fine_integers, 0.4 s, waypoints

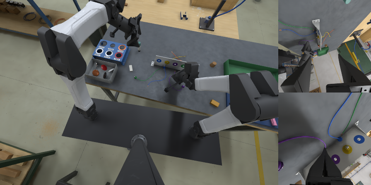R 418 -165 37, 69 13 -71, 49 64 59, 0. L 500 93 238, 20 -77 -60, 96 4 27, 75. Camera 9 9 680, 36 6 -93, 16 -99 0
41773,-16489,3702,9654,22354,5581,0,50038,9340,23848,16781,15279,-5266,7500

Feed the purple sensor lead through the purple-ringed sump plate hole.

41794,-16493,3722,9654,22349,5584,11,50018,9326,23861,16799,15274,-5269,7500
